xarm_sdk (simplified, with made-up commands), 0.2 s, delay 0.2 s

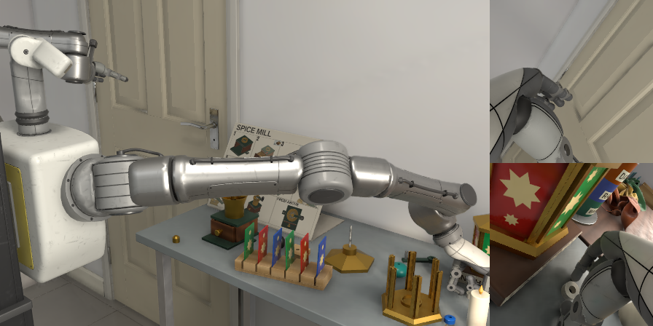R 661 -740 4, 0 0 -100, 24 -97 0, 17, tips 16 27 122, 18 75 123, 7 47 80, -11 43 71. L 576 419 406, 94 -4 -33, -5 -100 -2, 104, tips 9 10 133, 25 -112 135, 7 -113 135, -11 -113 131. Base. Camera -516 -1054 690, 73 61 -31, 64 -77 0
right.set_servo_cartesian([661.0, -740.0, 3.8, -179.9, 0.1, 13.7])
right.set_gripper_position(142)
right.move_thumb(15.9, 27.5, 122.0)
right.move_index(17.6, 74.8, 123.4)
right.move_middle(6.8, 47.2, 80.3)
right.move_ring(-10.6, 43.5, 71.5)
left.set_servo_cartesian([575.9, 419.0, 405.6, -177.0, -70.9, -5.7])
left.set_gripper_position(850)
left.move_thumb(8.8, 9.9, 133.1)
left.move_index(24.9, -112.5, 134.8)
left.move_middle(6.5, -112.5, 135.3)
left.move_ring(-11.3, -113.2, 131.3)
base.move(0.0, 0.0, 0.0)

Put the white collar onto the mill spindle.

right.set_servo_cartesian([661.3, -740.4, 3.3, -179.7, 0.2, 13.7])
right.set_gripper_position(67)
right.move_thumb(17.3, 34.0, 122.0)
right.move_index(17.9, 68.6, 123.4)
right.move_middle(6.8, 47.2, 80.8)
left.set_servo_cartesian([576.1, 418.8, 405.6, -177.1, -71.0, -5.6])
base.move(0.0, -0.1, 0.0)
